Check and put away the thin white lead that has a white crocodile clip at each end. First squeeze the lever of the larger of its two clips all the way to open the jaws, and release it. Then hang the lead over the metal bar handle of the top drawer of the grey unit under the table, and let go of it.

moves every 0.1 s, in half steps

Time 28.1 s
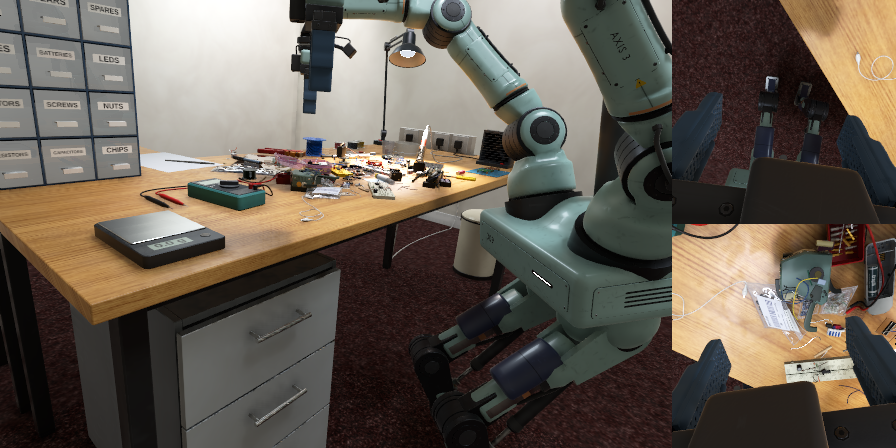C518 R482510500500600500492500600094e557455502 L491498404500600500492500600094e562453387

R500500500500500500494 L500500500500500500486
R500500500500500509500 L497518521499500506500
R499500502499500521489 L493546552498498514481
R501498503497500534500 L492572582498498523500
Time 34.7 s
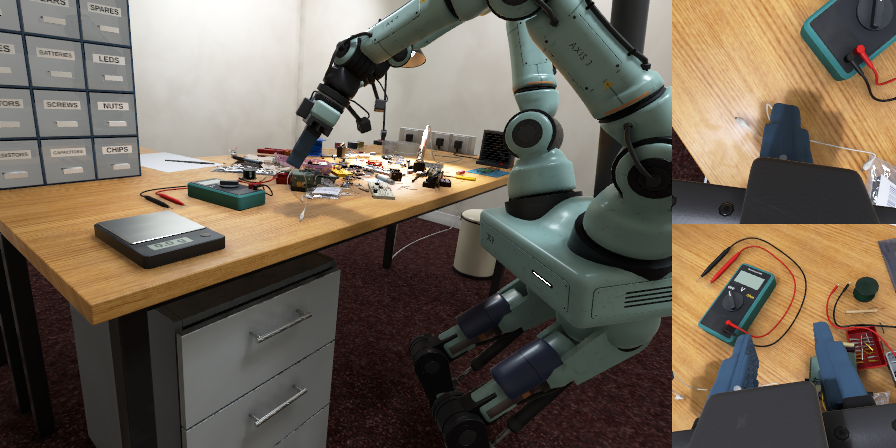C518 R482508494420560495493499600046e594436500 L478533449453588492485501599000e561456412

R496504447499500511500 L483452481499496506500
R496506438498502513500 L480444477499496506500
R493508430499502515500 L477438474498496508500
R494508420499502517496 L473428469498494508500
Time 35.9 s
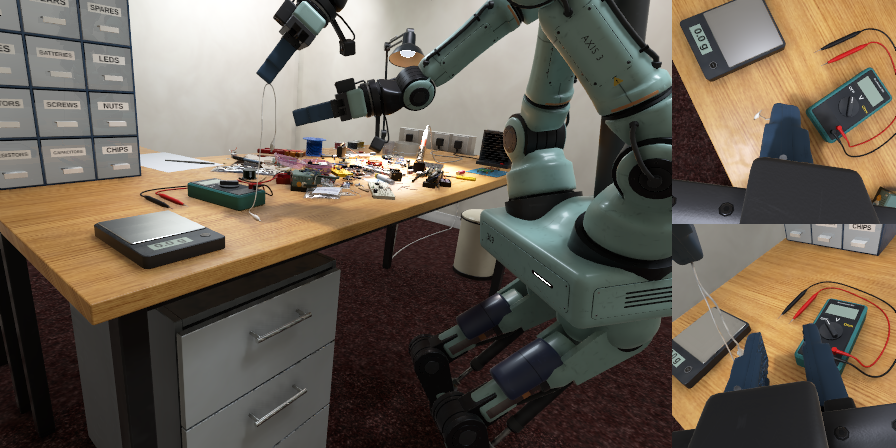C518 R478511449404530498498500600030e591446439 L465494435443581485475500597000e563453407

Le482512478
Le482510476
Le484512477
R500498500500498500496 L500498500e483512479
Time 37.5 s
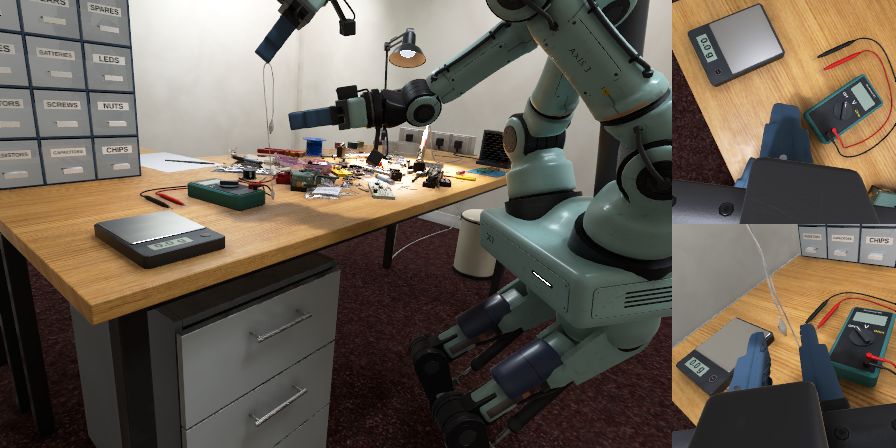C518 R478512437402521499499500600026e594456424 L464486434443581485474500597000e559457403

hold
hold
hold
hold
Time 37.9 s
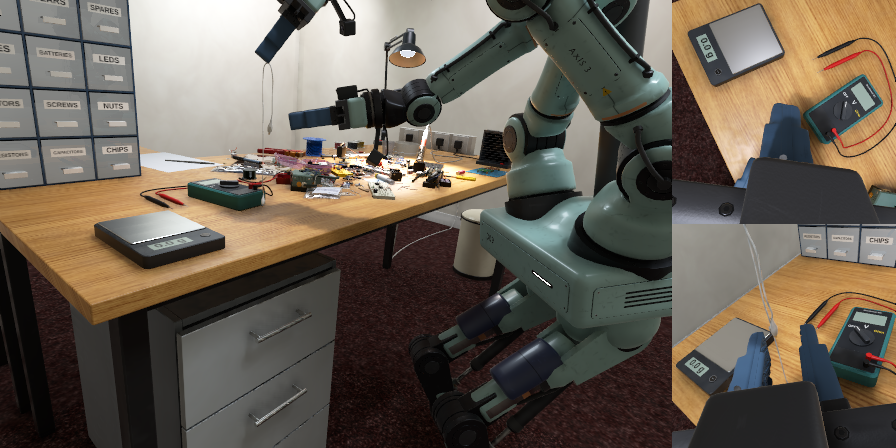C518 R478512437402521499499500600026e594456424 L464486434443581485474500597000e559457403

hold
hold
hold
hold
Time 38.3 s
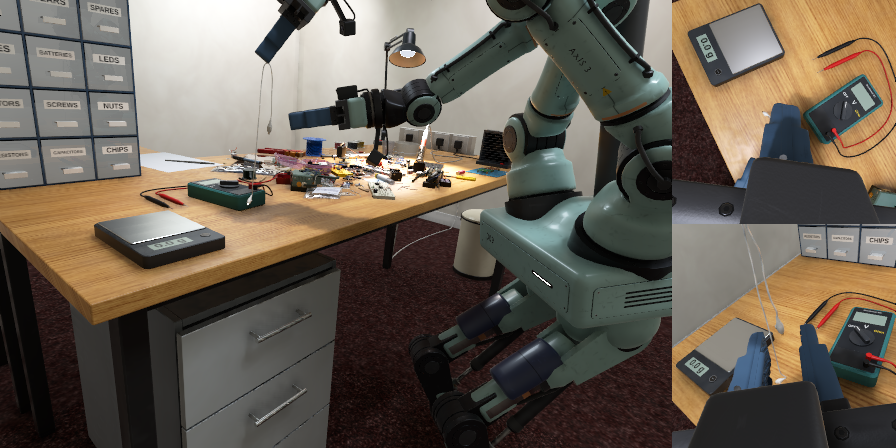C518 R478512437402521499499500600026e594456424 L464486434443581485474500597000e559457403

hold
hold
hold
hold
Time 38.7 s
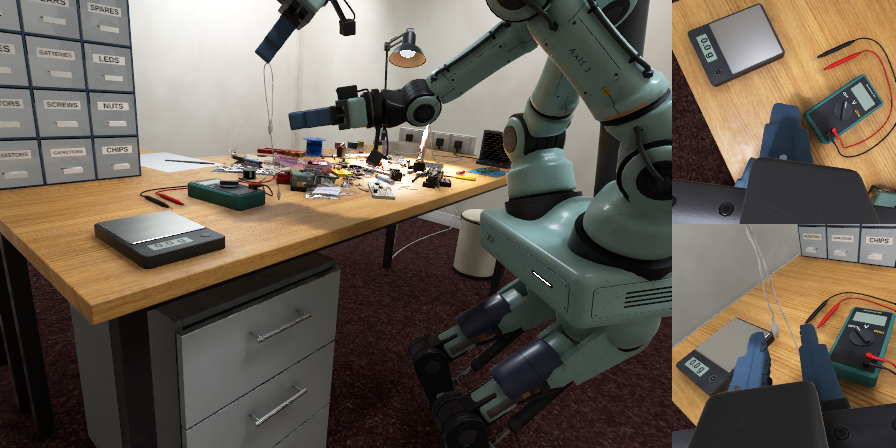C518 R478512437402521499499500600026e594456424 L464486434443581485474500597000e559457403

hold
hold
hold
hold
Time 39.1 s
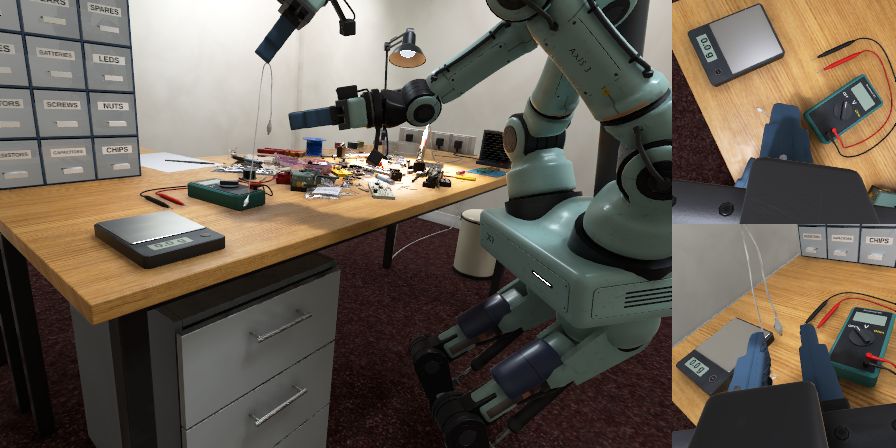C518 R478512437402521499499500600026e594456424 L464486434443581485474500597000e559457403

hold
hold
hold
hold
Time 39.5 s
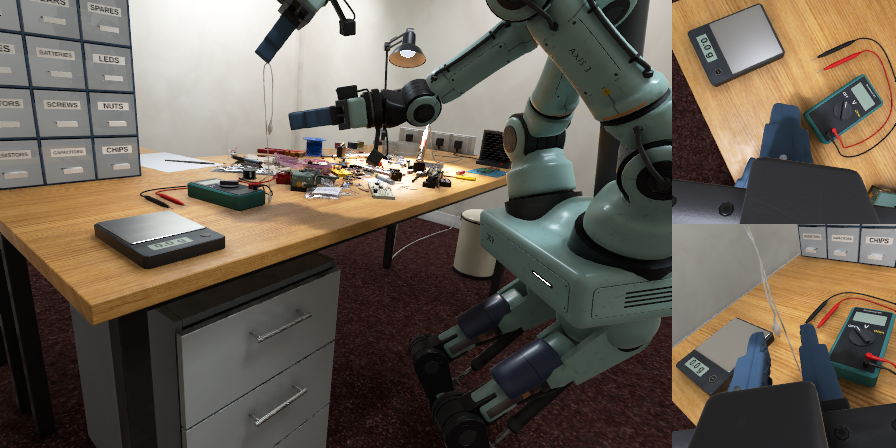C518 R478512437402521499499500600026e594456424 L464486434443581485474500597000e559457403

hold
hold
hold
hold
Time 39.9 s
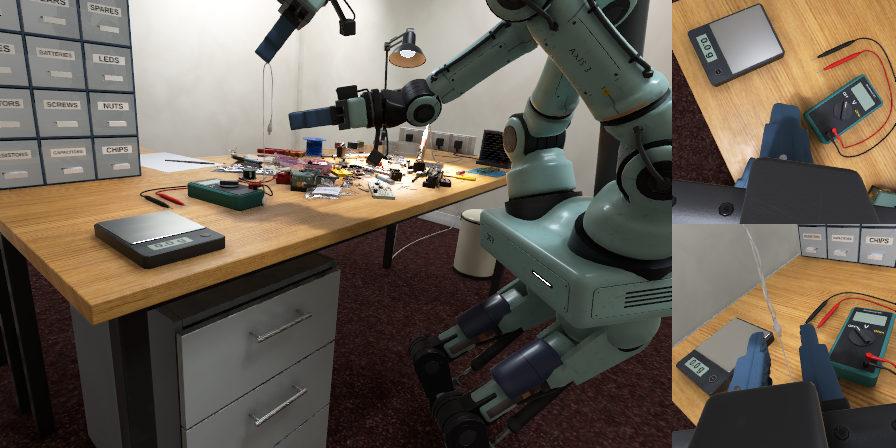C518 R478512437402521499499500600026e594456424 L464486434443581485474500597000e559457403

hold
hold
hold
hold
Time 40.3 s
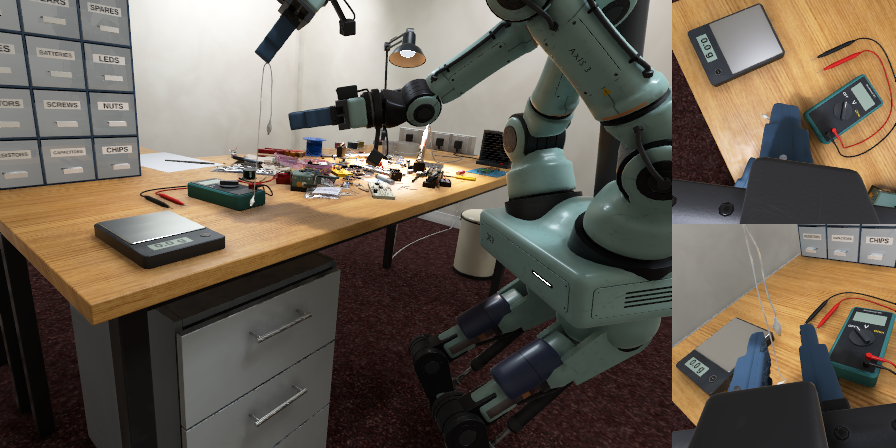C518 R478512437402521499499500600026e594456424 L464486434443581485474500597000e559457403

hold
hold
hold
hold
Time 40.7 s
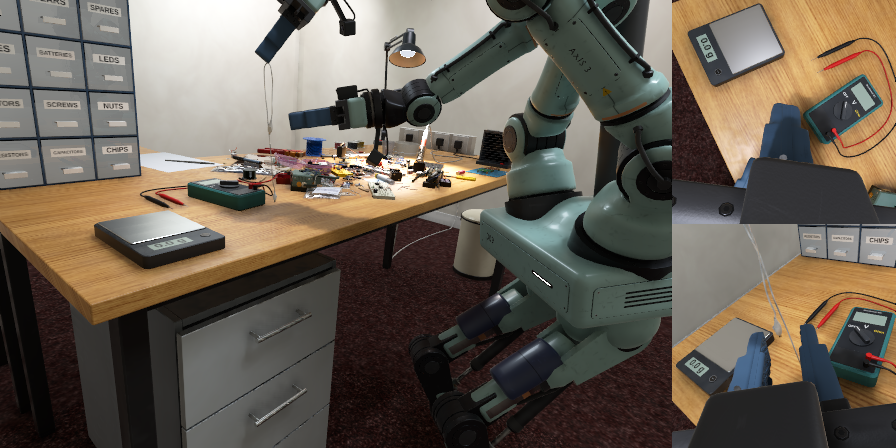C518 R478512437402521499499500600026e594456424 L464486434443581485474500597000e559457403

hold
hold
hold
hold
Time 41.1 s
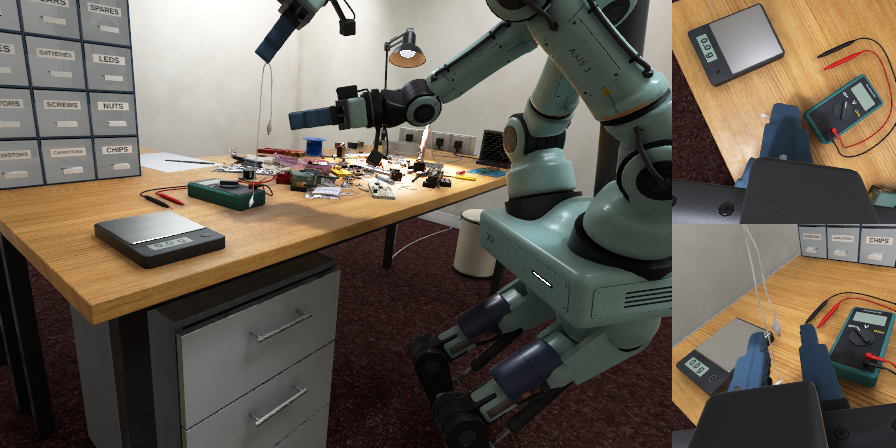C518 R478512437402521499499500600026e594456424 L464486434443581485474500597000e559457403

hold
hold
hold
hold
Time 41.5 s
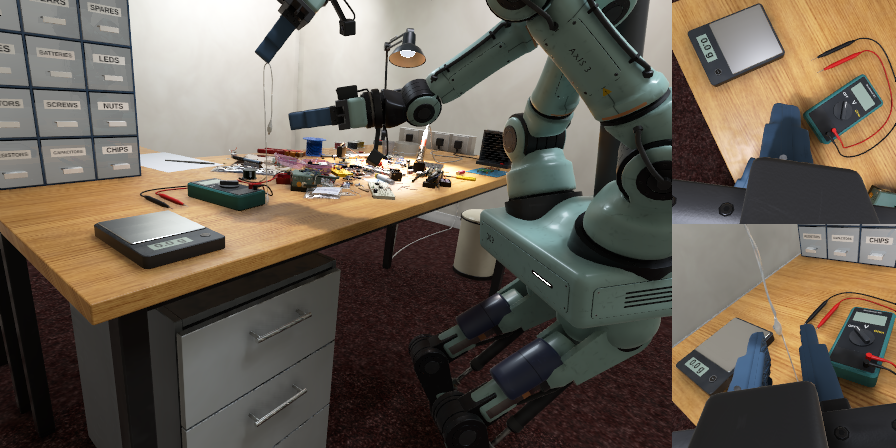C518 R478512437402521499499500600026e594456424 L464486434443581485474500597000e559457403

hold
hold
hold
hold
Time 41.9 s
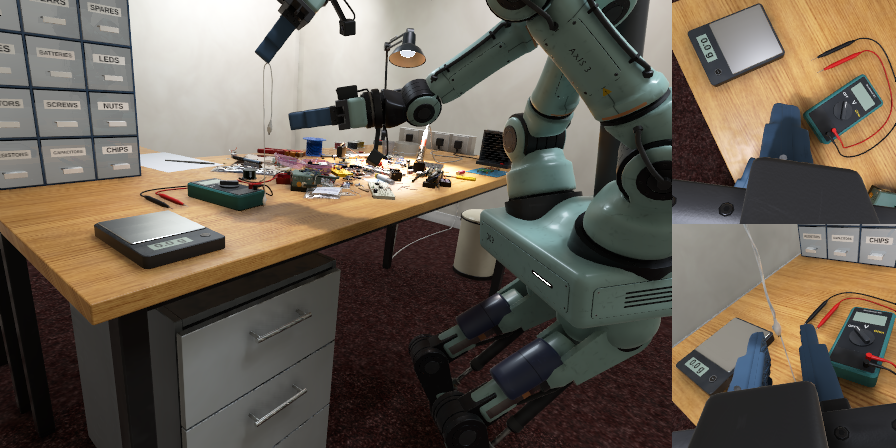C518 R478512437402521499499500600026e594456424 L464486434443581485474500597000e559457403

hold
hold
hold
hold
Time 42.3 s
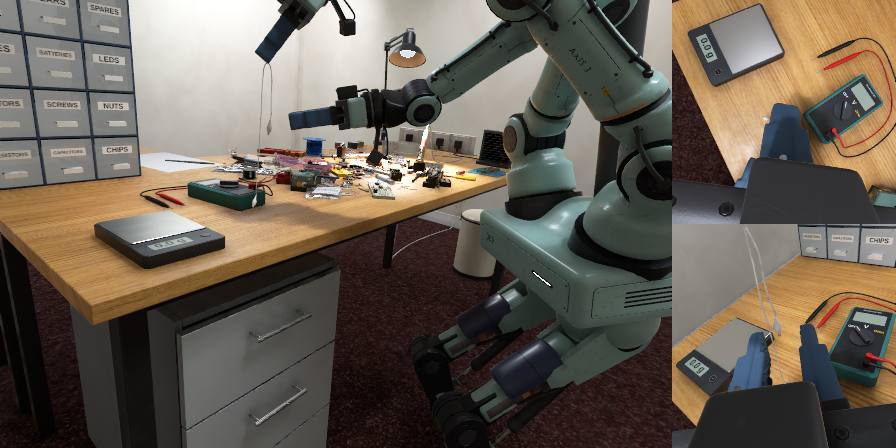C518 R478512437402521499499500600026e594456424 L464486434443581485474500597000e559457403

hold
hold
hold
hold
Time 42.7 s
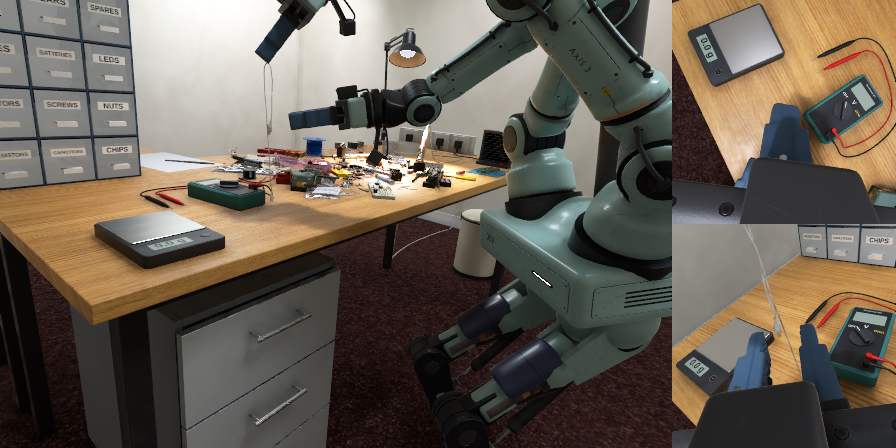C518 R478512437402521499499500600026e594456424 L464486434443581485474500597000e559457403

hold
hold
hold
hold
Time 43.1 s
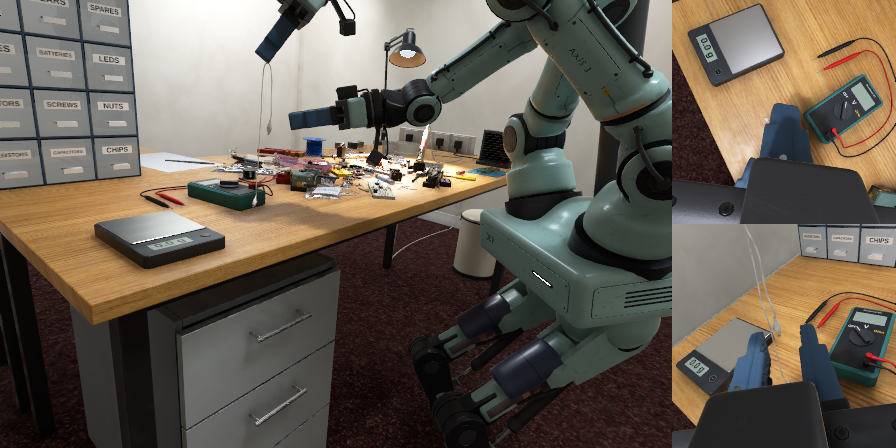C518 R478512437402521499499500600026e594456424 L464486434443581485474500597000e559457403

hold
hold
hold
hold
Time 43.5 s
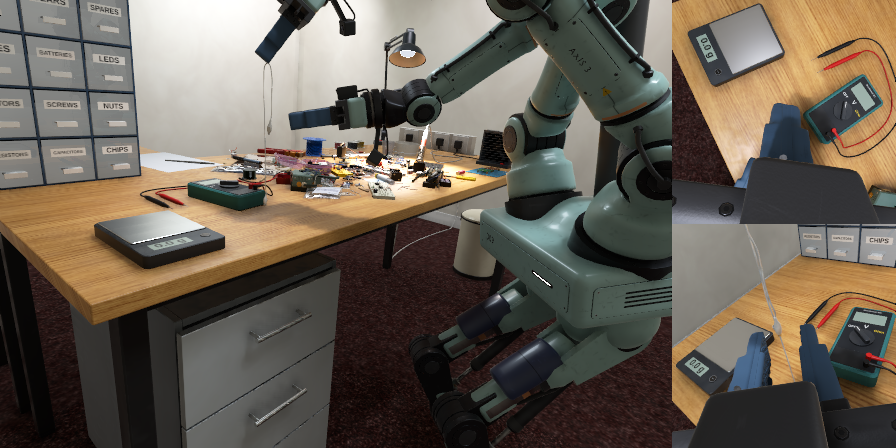C518 R478512437402521499499500600026e594456424 L464486434443581485474500597000e559457403

hold
hold
hold
hold
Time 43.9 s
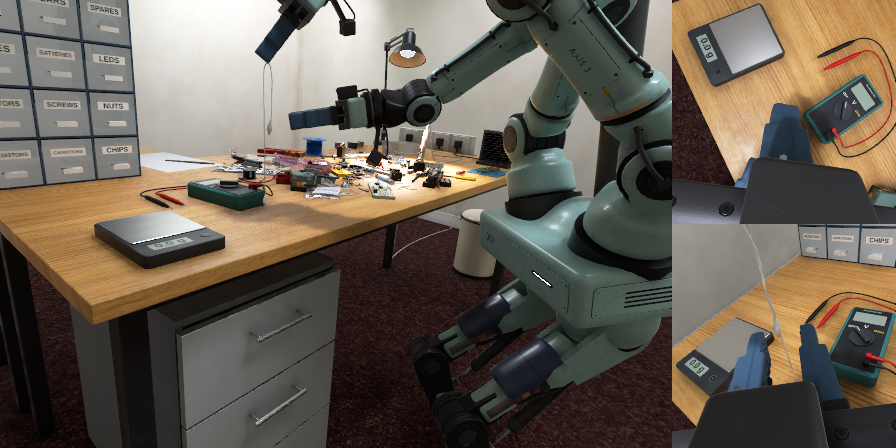C518 R478512437402521499499500600026e594456424 L464486434443581485474500597000e559457403

hold
hold
hold
hold
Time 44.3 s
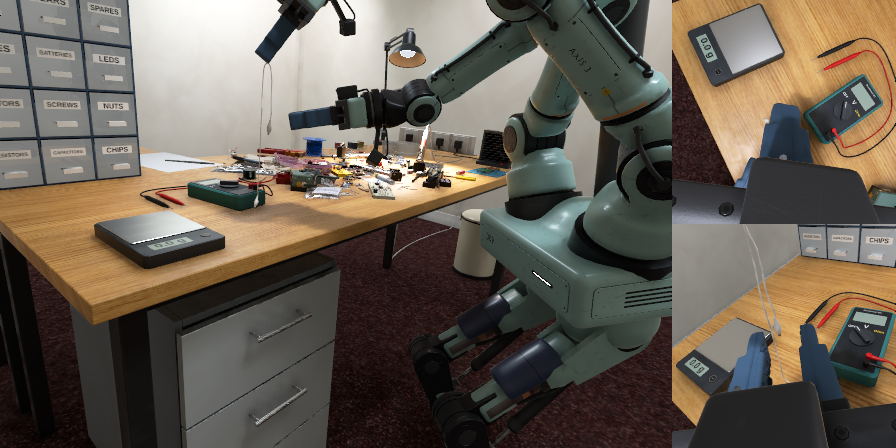C518 R478512437402521499499500600026e594456424 L464486434443581485474500597000e559457403

hold
hold
hold
hold
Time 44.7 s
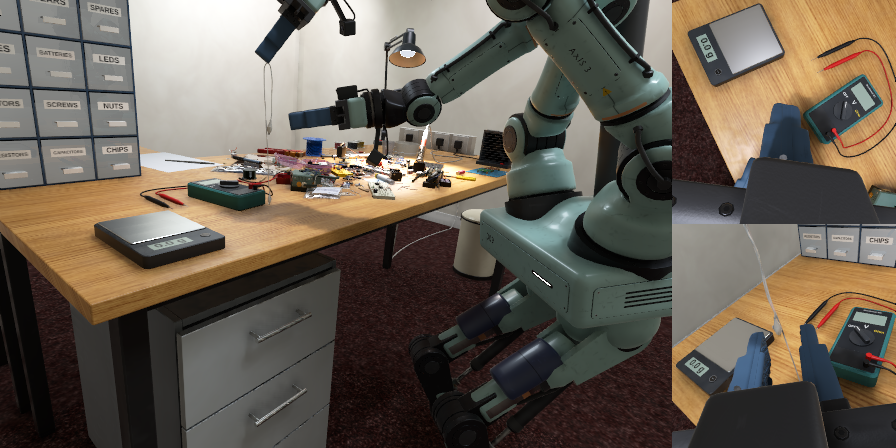C518 R478512437402521499499500600026e594456424 L464486434443581485474500597000e559457403

hold
hold
hold
hold
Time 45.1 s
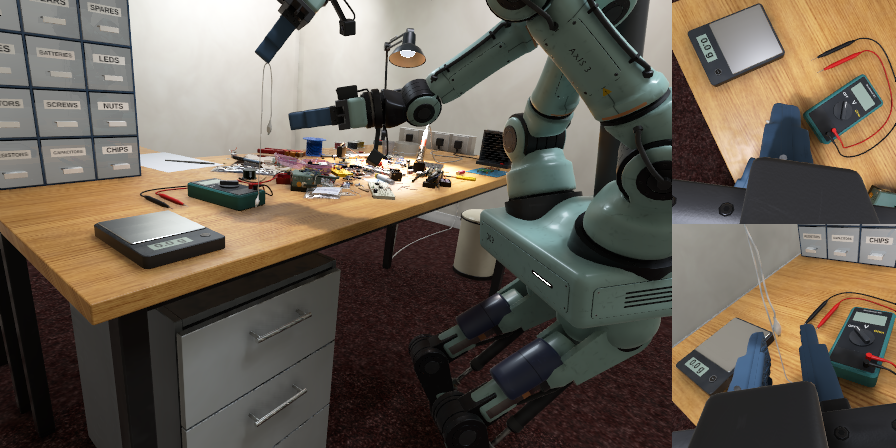C518 R478512437402521499499500600026e594456424 L464486434443581485474500597000e559457403

hold
hold
hold
hold
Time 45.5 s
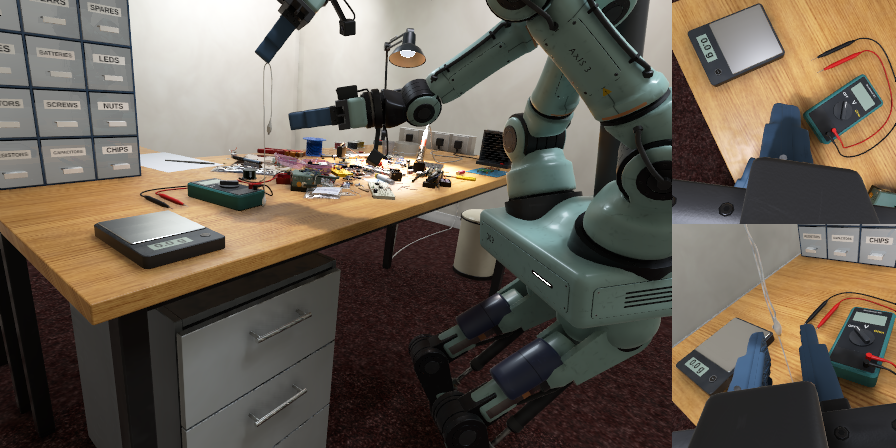C518 R478512437402521499499500600026e594456424 L464486434443581485474500597000e559457403

hold
hold
hold
hold
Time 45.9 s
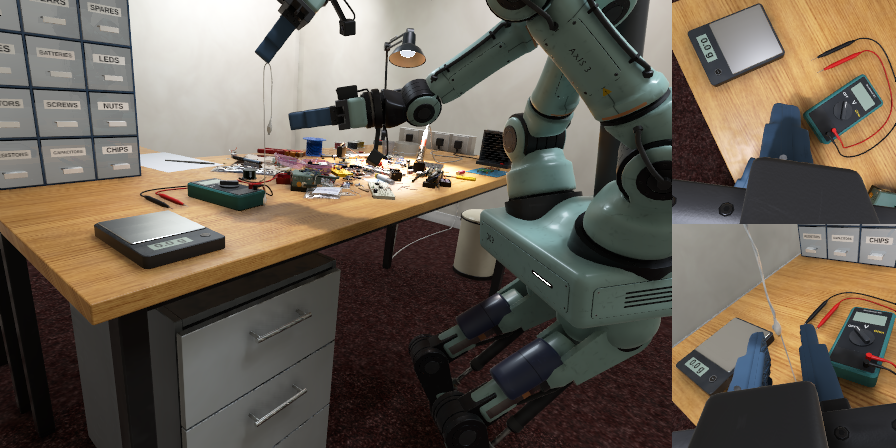C518 R478512437402521499499500600026e594456424 L464486434443581485474500597000e559457403

hold
hold
hold
hold
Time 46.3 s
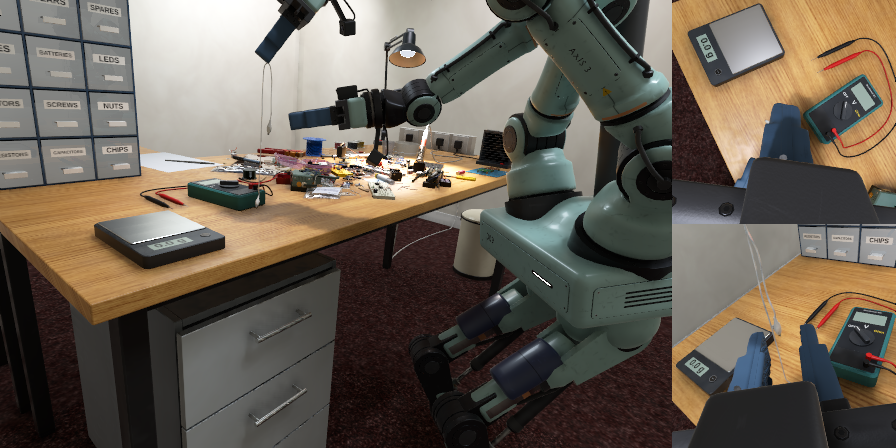C518 R478512437402521499499500600026e594456424 L464486434443581485474500597000e559457403

hold
hold
hold
hold
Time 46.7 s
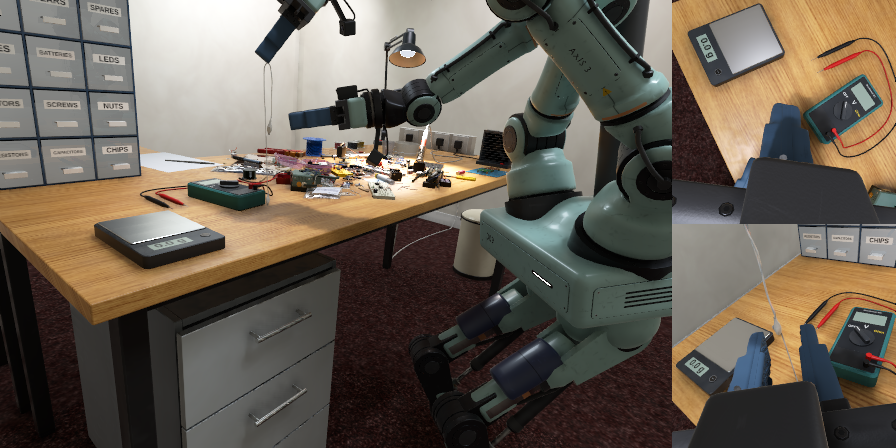C518 R478512437402521499499500600026e594456424 L464486434443581485474500597000e559457403

hold
hold
hold
hold
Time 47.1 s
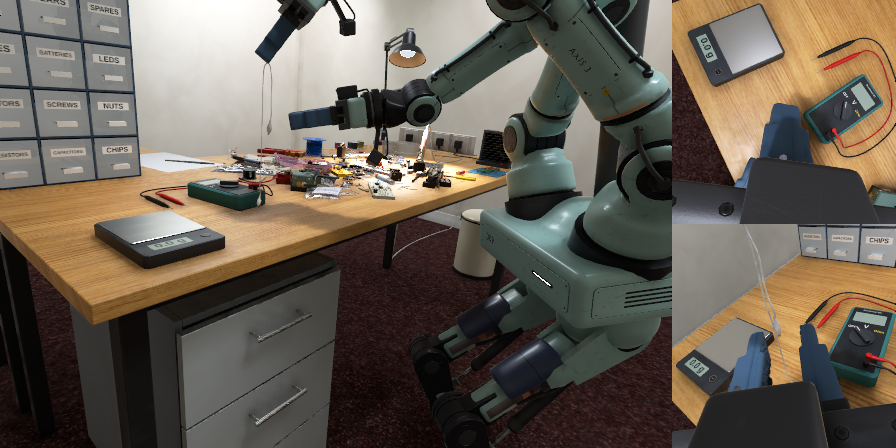C518 R478512437402521499499500600026e594456424 L464486434443581485474500597000e559457403

hold
hold
hold
hold
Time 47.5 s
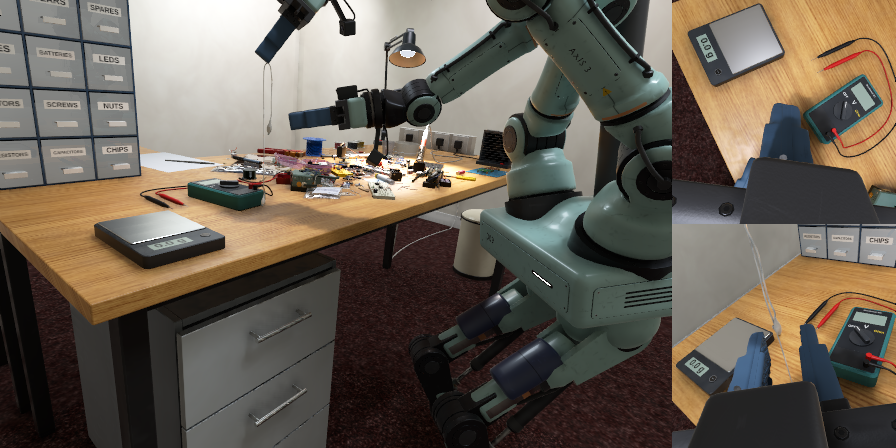C518 R478512437402521499499500600026e594456424 L464486434443581485474500597000e559457403

hold
hold
hold
hold
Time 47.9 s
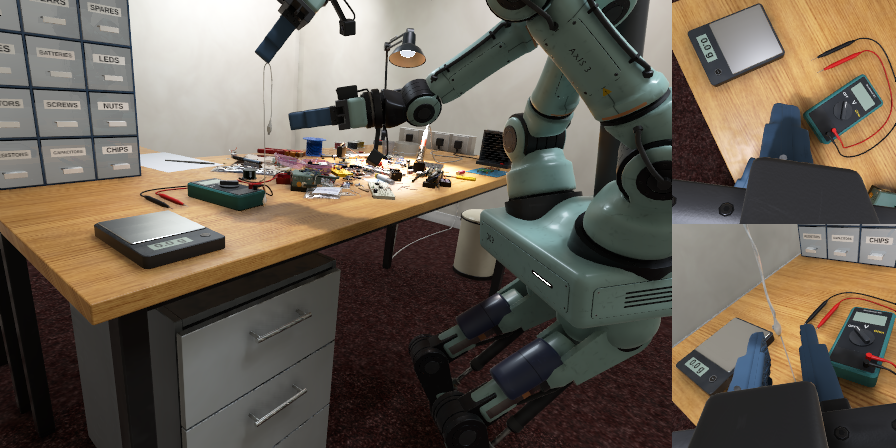C518 R478512437402521499499500600026e594456424 L464486434443581485474500597000e559457403

hold
hold
hold
hold
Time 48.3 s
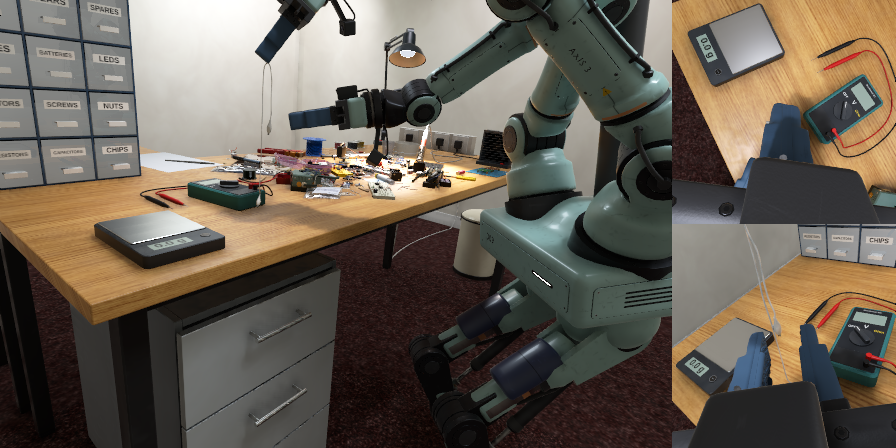C518 R478512437402521499499500600026e594456424 L464486434443581485474500597000e559457403

hold
hold
hold
hold
